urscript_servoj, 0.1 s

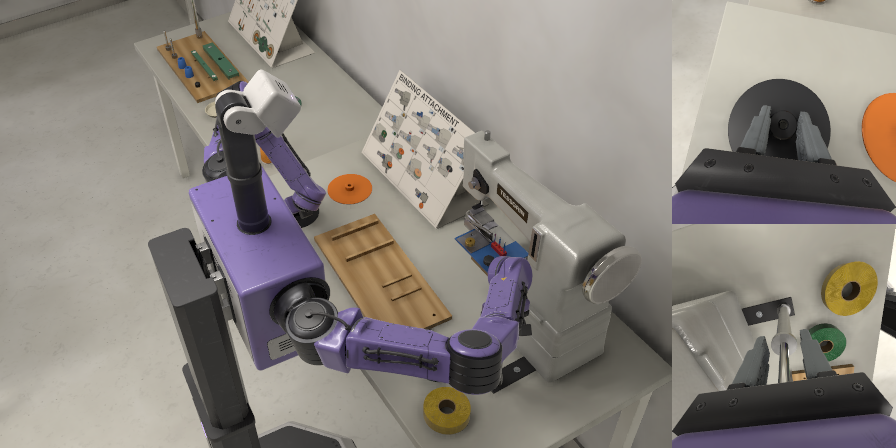R joints 100 49 63 100 70 82 113, 509 -233 182, 0 0 -100, -100 -3 0, 42. L joints 101 69 17 106 19 77 137, 313 553 22, -1 65 -76, 100 2 0, 36. Torso joints 827. Base. Camera -204 -1096 1627, 26 67 -70, 91 -42 -6
servoj([1.7495, 0.8605, 1.0919, 1.7436, 1.2204, 1.4372, 1.9743]) # right
rq_move(140) # right
servoj([1.7696, 1.1998, 0.2986, 1.8513, 0.3244, 1.3388, 2.3919]) # left
rq_move(158) # left
set_torso([0.827])
set_base([0.000, 0.000, 0.0000])

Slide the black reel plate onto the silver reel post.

servoj([1.7589, 0.8616, 1.0932, 1.7473, 1.2231, 1.4466, 1.9669]) # right
servoj([1.7687, 1.1995, 0.2989, 1.8507, 0.3248, 1.3382, 2.3921]) # left
rq_move(185) # left
set_base([0.000, 0.000, -0.0004])
